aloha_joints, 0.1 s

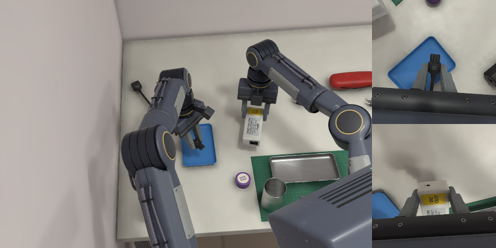R joints -1 75 45 34 -56 95 -134, 638 -79 62, -14 5 -99, -34 -94 0, 52. L joints -6 55 3 61 -10 77 53, 569 116 71, -21 -18 -96, -65 76 0, 22. Torso joints 457. Camera -176 220 1165, 59 -6 -80, -16 -99 -4
[-0.103, 0.956, 0.050, 1.069, -0.181, 1.351, 0.934, 0.20, -0.011, 1.309, 0.783, 0.598, -0.973, 1.652, -2.337, 0.47, 0.457]

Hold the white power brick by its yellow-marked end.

[-0.130, 0.967, 0.036, 1.064, -0.149, 1.321, 1.048, 0.00, 0.062, 1.214, 0.781, 0.798, -0.911, 1.561, -1.962, 0.38, 0.458]
